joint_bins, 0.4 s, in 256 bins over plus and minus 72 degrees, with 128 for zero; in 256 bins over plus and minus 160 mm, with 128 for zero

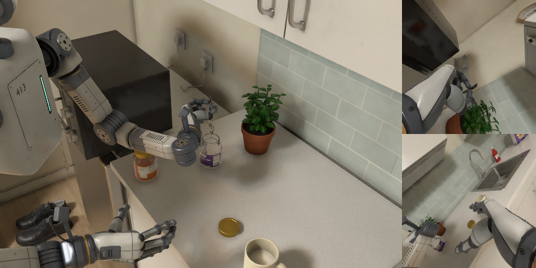R joints 57 78 -106 120 -93 -31 -123, 399 -130 191, 24 95 -21, 97 -25 -1, 96, tips 15 -12 123, 21 106 124, 4 107 125, -12 107 122, -28 105 102. L joints 26 1 -24 76 96 112 -7, 470 298 234, 61 79 5, 79 -61 5, 0, tips 18 -36 107, 19 -54 108, 6 -45 64, -10 -42 57, -22 -42 52. Torso joints 736. Camera 622 -682 857, -15 79 -60, 98 19 0

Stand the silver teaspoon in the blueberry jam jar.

128 128 128 128 128 128 128 255 128 128 128 128 128 128 128 128 128 128 128 128 128 128 128 128 128 128 126 128 127 129 0 128 128 128 128 128 128 128 128 128 128 128 128 128 128 128 128
